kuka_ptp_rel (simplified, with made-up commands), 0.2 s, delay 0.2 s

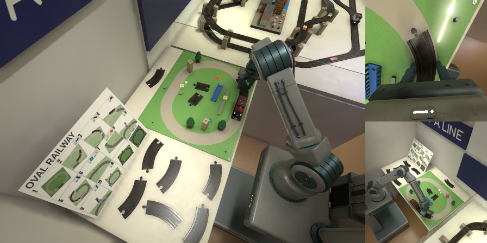R joints 28 52 -43 95 44 52 -23, 355 -461 820, -1 1 -100, -92 -40 0, 51. Torso joints 481. Base. Camera 398 340 1617, 20 -47 -86, -91 -42 2

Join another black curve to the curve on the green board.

PTP_REL {A1 -0.32, A2 -0.72, A3 -0.42, A4 0.15, A5 -0.49, A6 0.53, A7 0.28}
GRIP(70.3)
